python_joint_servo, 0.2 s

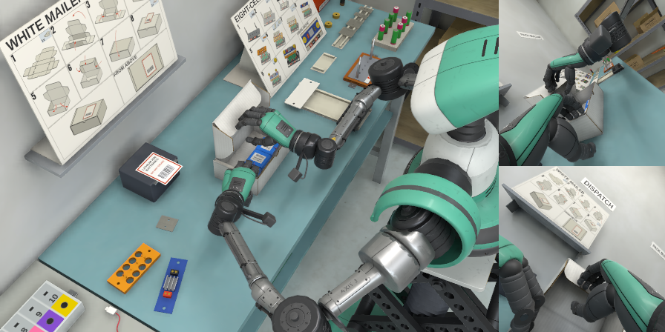R joints 70 25 -89 113 -30 -88 91, 549 22 1000, 83 -1 -56, 56 0 83, 31, tips 15 23 125, 21 70 126, 4 69 125, -12 71 121, -28 73 109. L joints 56 64 -63 103 135 -40 -73, 480 117 915, 13 -50 -86, -23 83 -51, 59, tips 15 -10 124, 21 -84 125, 4 -84 125, -13 -85 122, -27 -84 111. Torso joints 246. Base. Camera 10 925 2062, 33 -57 -75, -87 -50 -1
right.servo_j([1.220, 0.439, -1.561, 1.972, -0.523, -1.541, 1.582])
right.gripper.move(0.031)
right.move_thumb(0.015, 0.023, 0.125)
right.move_index(0.021, 0.070, 0.126)
right.move_middle(0.004, 0.069, 0.125)
right.move_ring(-0.012, 0.071, 0.121)
right.move_little(-0.028, 0.073, 0.109)
left.servo_j([0.978, 1.123, -1.103, 1.804, 2.351, -0.705, -1.277])
left.gripper.move(0.059)
left.move_thumb(0.015, -0.010, 0.124)
left.move_index(0.021, -0.084, 0.125)
left.move_middle(0.004, -0.084, 0.125)
left.move_ring(-0.013, -0.085, 0.122)
left.move_little(-0.027, -0.084, 0.111)
torso.move(0.246)
base.move(0.000, 0.000, 0.000)

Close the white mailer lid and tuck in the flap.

right.servo_j([1.222, 0.437, -1.545, 1.979, -0.489, -1.541, 1.565])
right.gripper.move(0.048)
right.move_thumb(0.015, 0.014, 0.125)
right.move_index(0.021, 0.080, 0.126)
right.move_middle(0.004, 0.080, 0.125)
right.move_ring(-0.013, 0.080, 0.121)
right.move_little(-0.027, 0.081, 0.109)
left.servo_j([0.986, 1.116, -1.119, 1.794, 2.330, -0.708, -1.259])
left.gripper.move(0.055)
left.move_thumb(0.015, -0.009, 0.124)
left.move_middle(0.003, -0.075, 0.124)
left.move_ring(-0.013, -0.086, 0.122)
left.move_little(-0.027, -0.087, 0.109)
